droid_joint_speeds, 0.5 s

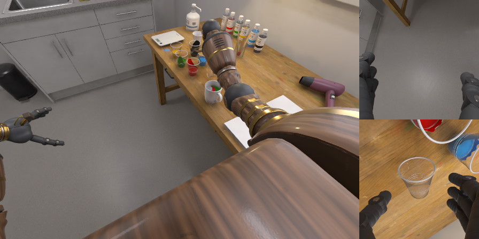R joints 54 24 52 -4 -89 8, 725 -565 104, 21 -38 -90, 86 -36 36, 88, tips 0 -53 145, 23 52 147, 0 52 147, -23 52 147. L joints 30 21 85 53 -87 4, 683 258 78, 42 -54 -73, -90 -11 -43, 126, tips 0 76 145, 23 -74 147, 0 -74 147, -23 -74 147. Torso joints 675. Camera 116 -35 610, 54 -28 -79, -47 -89 0

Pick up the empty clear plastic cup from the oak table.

[0.08, 0.00, -0.37, -0.02, 0.30, 0.00, 0.30, 0.000, 0.000, 0.000, 0.000, 0.000, 0.000, 0.000, 0.000, 0.000, 0.000, 0.000, 0.000, 0.00, 0.00, 0.00, 0.00, 0.00, 0.00, 0.00, 0.000, 0.000, 0.000, 0.000, 0.000, 0.000, 0.000, 0.000, 0.000, 0.000, 0.000, 0.000, 0.000]
